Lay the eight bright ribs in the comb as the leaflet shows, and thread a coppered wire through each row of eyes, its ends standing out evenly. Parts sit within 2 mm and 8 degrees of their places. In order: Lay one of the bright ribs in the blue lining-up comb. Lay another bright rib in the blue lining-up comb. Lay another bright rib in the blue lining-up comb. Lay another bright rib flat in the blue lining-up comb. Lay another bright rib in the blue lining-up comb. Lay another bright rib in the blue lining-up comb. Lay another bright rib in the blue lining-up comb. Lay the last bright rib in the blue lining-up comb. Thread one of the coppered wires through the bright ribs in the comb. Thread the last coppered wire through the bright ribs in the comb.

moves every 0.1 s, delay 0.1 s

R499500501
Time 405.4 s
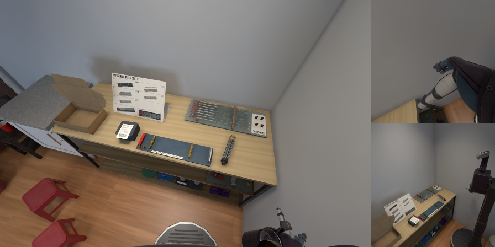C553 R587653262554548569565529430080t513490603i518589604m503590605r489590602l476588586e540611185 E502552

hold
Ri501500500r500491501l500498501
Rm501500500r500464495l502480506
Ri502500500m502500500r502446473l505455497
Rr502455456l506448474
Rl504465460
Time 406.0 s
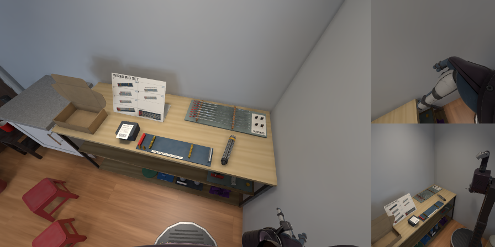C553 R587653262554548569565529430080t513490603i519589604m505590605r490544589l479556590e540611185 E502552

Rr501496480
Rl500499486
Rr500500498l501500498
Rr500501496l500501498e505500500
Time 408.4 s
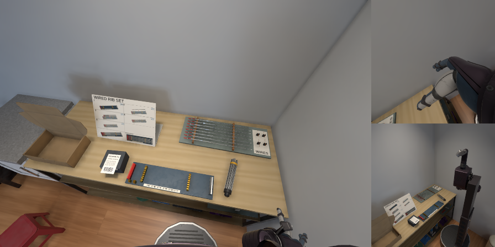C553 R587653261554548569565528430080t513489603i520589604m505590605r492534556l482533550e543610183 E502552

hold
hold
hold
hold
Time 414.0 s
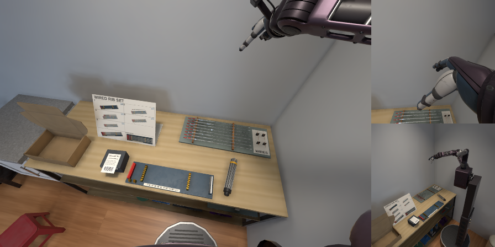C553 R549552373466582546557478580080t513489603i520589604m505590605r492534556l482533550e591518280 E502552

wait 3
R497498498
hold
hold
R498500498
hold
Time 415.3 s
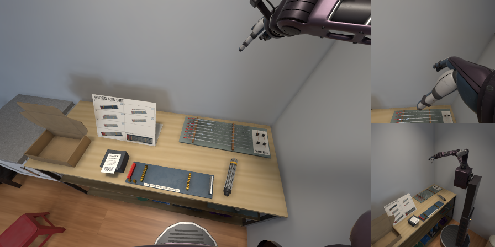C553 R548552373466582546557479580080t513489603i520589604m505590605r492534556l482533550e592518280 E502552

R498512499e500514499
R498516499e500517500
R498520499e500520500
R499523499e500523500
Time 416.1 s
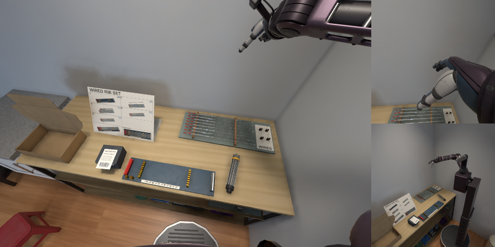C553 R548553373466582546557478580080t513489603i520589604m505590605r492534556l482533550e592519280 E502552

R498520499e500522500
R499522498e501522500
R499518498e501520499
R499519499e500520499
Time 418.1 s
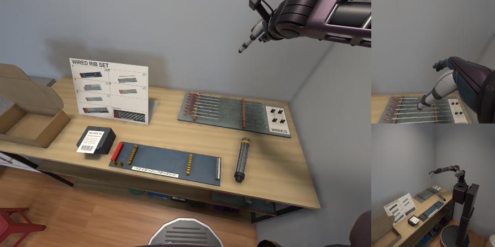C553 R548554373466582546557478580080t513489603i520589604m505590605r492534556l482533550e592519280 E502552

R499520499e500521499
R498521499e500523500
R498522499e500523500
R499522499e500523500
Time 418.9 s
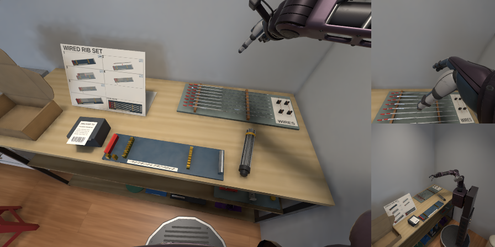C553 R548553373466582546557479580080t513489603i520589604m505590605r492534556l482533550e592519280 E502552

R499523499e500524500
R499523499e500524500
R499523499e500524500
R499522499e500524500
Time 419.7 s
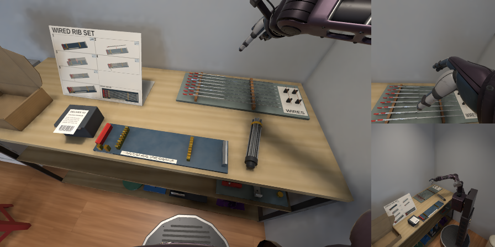C553 R549551373466582546557478580080t513489603i520589604m505590605r492534556l482533550e591518280 E502552

R498506499e500506500
Re500503500
hold
R499500499
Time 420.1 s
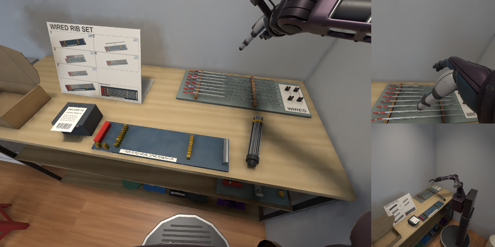C553 R548551373466582546557478580080t513489603i520589604m505590605r492534556l482533550e591518280 E502552

hold
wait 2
R499502499
R499507499e500508500
R499515499e500517500
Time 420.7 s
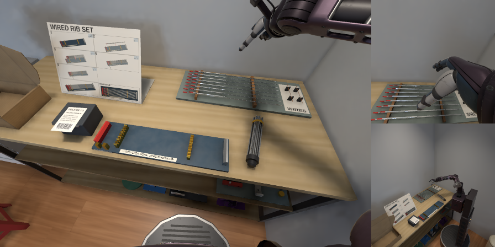C553 R548552373466582546557478580080t513489603i520589604m505590605r492534556l482533550e592518280 E502552

R499522499e500524500
R499528499e501527501
R499529499e501526501
R499525500e501525501
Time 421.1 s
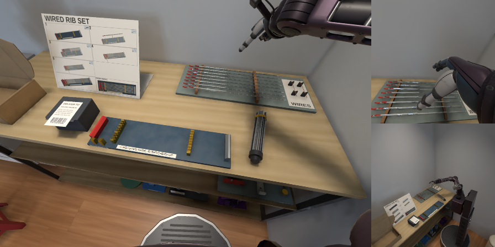C553 R548553373466582546557478580080t513489603i520589604m505590605r492534556l482533550e592519280 E502552

R499521500e500522500
R499521499e500522500
R499522499e500522500
R499521499e500523500
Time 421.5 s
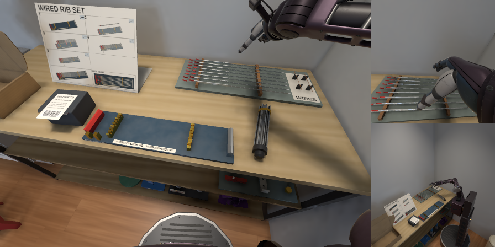C553 R548553373466582546557478580080t513489603i520589604m505590605r492534556l482533550e592519280 E502552

R499521499e500523500
R499518499e500522499
R499511499e499516499
R499504499
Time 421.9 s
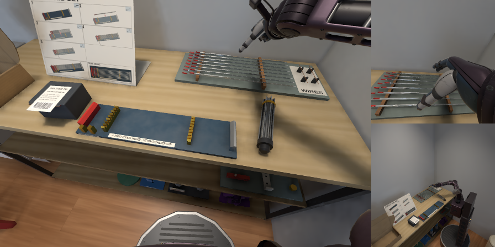C553 R548552373466582546557479580080t513489603i520589604m505590605r492534556l482533550e592518280 E502552

hold
hold
hold
hold
R499507502496497495500t500503501i500496501m500496500
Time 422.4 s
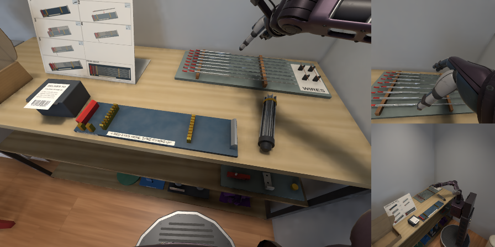C553 R548551373466582546557478580080t513489603i520589604m505590605r492534556l482533550e592518280 E502552

R499514506491494491500t500512501i500485501m500488500
R498519508489491488500m500488500
R498519508488491488500t500513500i500489500m500488500
R498519507489491488500t500510500i500490500m500488500
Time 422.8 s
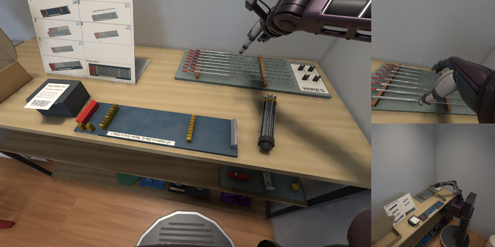C553 R549557375473590534547482587064t513500605i520575605m505579605r492534556l482533550e587517284 E502552

R498519507489491488500t500513500i500488500m500488500
R498521507489491487500t500514500i500489500m500488500
R498523508488491487500t500512500i500488500m500488500
R497527508489491488500t500510500i500489500m500488500e480507518
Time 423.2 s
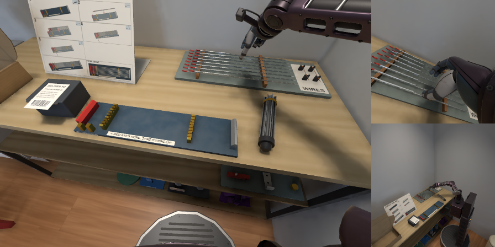C553 R549566377486598516533490594036t513515605i520563606m505564605r492534556l482533550e581519291 E502552

R498530507490492489500t500510500i500494500m500495500e482510517
R498531505492494491500t500503500i500495500m500494500e489518515
R499530503494496494500t500504500e495521512
R499525501t500504499i500496499m500496499l500500499
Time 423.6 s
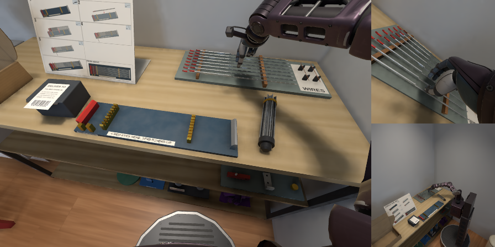C553 R549578380498600501523499597018t513524605i520554606m505555606r492534556l482533550e576526297 E502552

R499517499500499499500t501516495i499491497m500492497r500500498l500500498
R499508499t500501500i500500499m500499500r500499500l501500500
Ri500503501m500501501r500500501
Rr500500501l500500501
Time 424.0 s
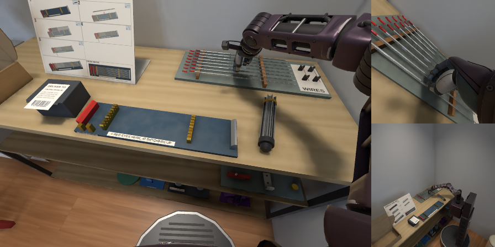C553 R549585380500600500521500598005t513531603i519549604m505550604r492533555l482533549e576528298 E502552

R499499499i500502501
hold
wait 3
R500499500
hold
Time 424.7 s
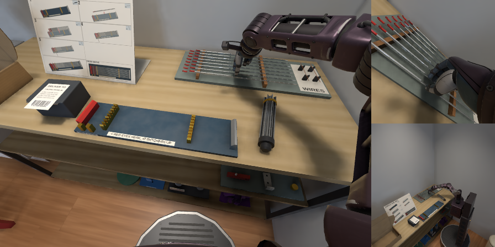C553 R549585380500600500521500598014t513526605i520553606m505552605r492534556l482533550e576528298 E502552

hold
hold
R500504499
R500508499
R501511499
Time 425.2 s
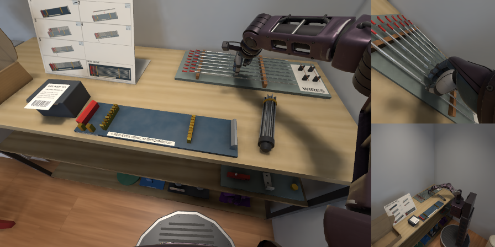C553 R549586380500600500521500598014t513526605i520553606m505552605r492534556l482533550e576529298 E502552

R500511499
R500510499
R500508499
hold
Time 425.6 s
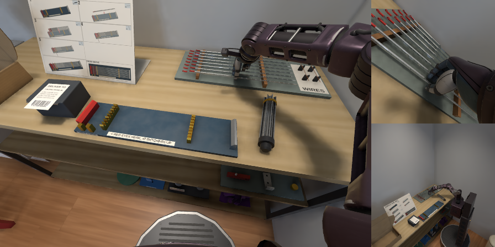C553 R549590380500600501521500598013t513526605i520553606m505551605r492534556l482533550e576531299 E502552

hold
Rm500502501
Rm500503501
hold
Rt500506500i500494500m500497501
hold
Ri500494500m500496501
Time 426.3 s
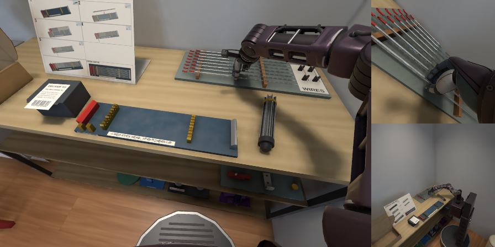C553 R549590380500600501521499598006t513529605i520549606m505548605r492534556l482533550e576531299 E502552

Rt500505500i500494500m500495500
Rt500500499i500494500m500495500
Rt500504499i500498499m500499499
Ri499499499r500500498l501500499
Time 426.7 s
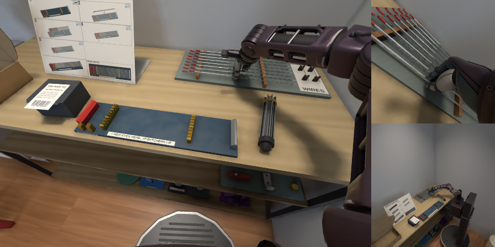C553 R550591380500600500521500598001t513530605i520544606m505544606r492534556l482533550e576531299 E502552

Rt500506499i500501499l501500498
Rt500505499i500501499r500500498
Ri500501499r500501498l500500498
hold
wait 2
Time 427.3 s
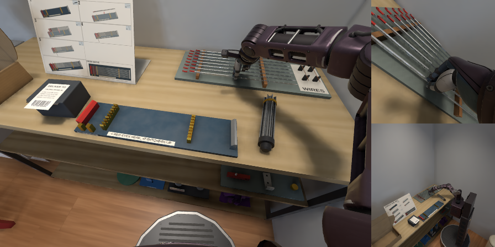C553 R549591380500600500521500598001t512531605i519544606m505545605r492534552l482533547e576531299 E502552

hold
R499496499
R499489499
R499480499
R499473499
R499470499
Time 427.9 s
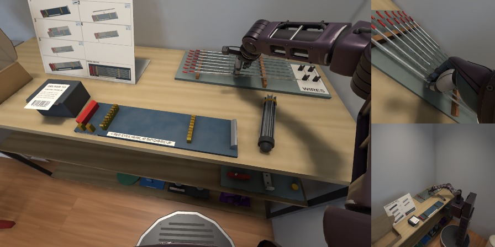C553 R549586380500600500521500598001t512531605i519544606m505545605r492534552l482533547e576529298 E502552

R499472499e497487497
R499477500
R499483500i501502499m500498499
R499490499
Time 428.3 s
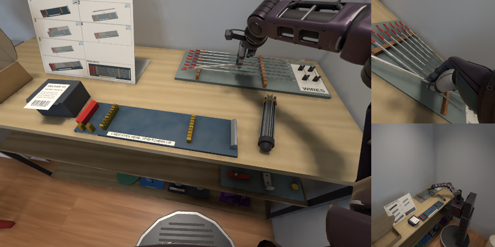C553 R549575380500600500521500598001t512531605i519543606m505547605r492534552l482533547e575524297 E502552

R499495499
hold
Rt501503499i499498500
hold
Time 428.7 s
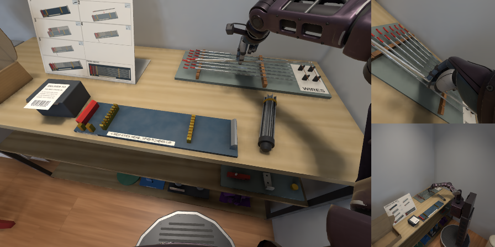C553 R549574380500600500521500598001t512532605i520546605m505546605r492534552l482533547e575524296 E502552

hold
R492500493
R483500486
R473499477
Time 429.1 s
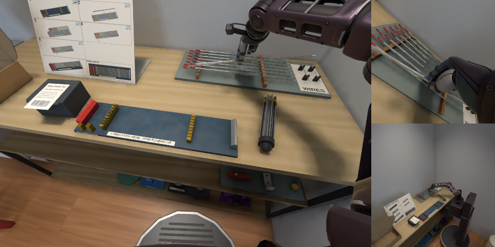C553 R548574379500600500521500598001t513532605i520546606m505546605r492534552l482533547e576523296 E502552

R466498472500500501500
R459499466e495484495
R455499463500499502500e491483496
R453499461
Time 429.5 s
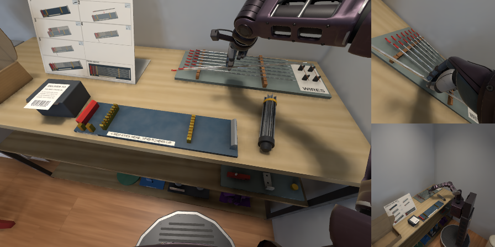C553 R533574367499600501521499598001t513532605i520546606m505546605r492534552l482533547e574517294 E502552

R453499461499500502500
R452499462499500502500
R452500461e477486502
R452500461500499502500e474485502
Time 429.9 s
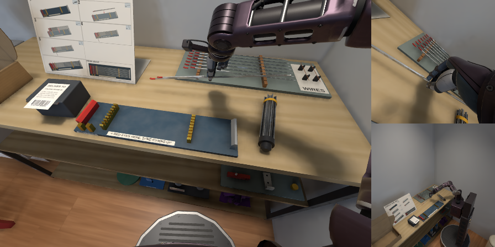C553 R515574352496600501521500598001t513532605i520546606m505546605r492534552l482533547e567512294 E502552

R452500461
R452499461499499502500e465483500
R452499461499500502500e459479496
R453499461500500502500e457482495
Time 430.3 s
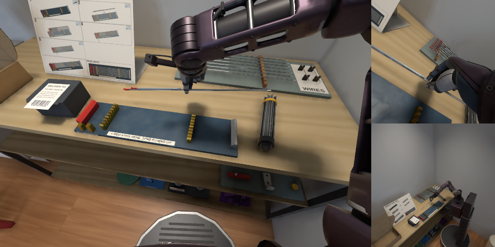C553 R496574337494600501520501598001t513532605i520546606m505546605r492534552l482533547e553505294 E502552

R454501462e459489497
R460506464500499501500e462495498
R468511468e467498499
R478517473
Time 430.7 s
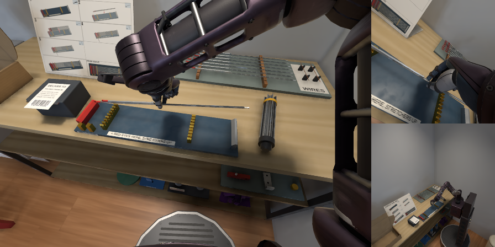C553 R479575322492600501520500598001t513532605i520546606m505546605r492534552l482533547e537501293 E502552

R486520478499500501500e482510507
R492518484e491514510
R497514490e496513509
R499508495e499508505
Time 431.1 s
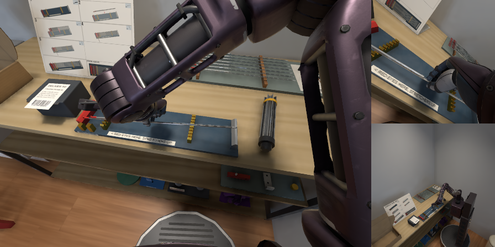C553 R474582314491600500520501598001t513532605i520546606m505546605r492534552l482533547e532506296 E502552

Re500503502
hold
hold
hold
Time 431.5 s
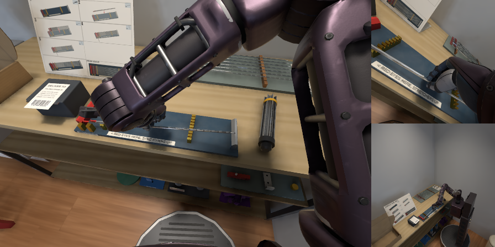C553 R474584313491600500520501598001t513532605i520546606m505546605r492534552l482533547e532507297 E502552

hold
hold
hold
hold
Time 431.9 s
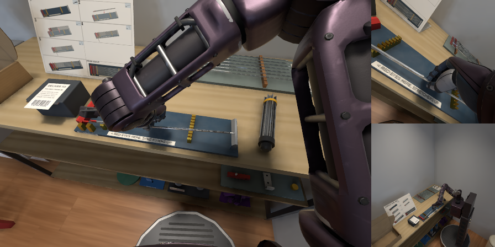C553 R474584313491600500520501598001t513532605i520546606m505546605r492534552l482533547e532507297 E502552

hold
R500505501503500505500
R501510501504500509500
R501512500504499508500
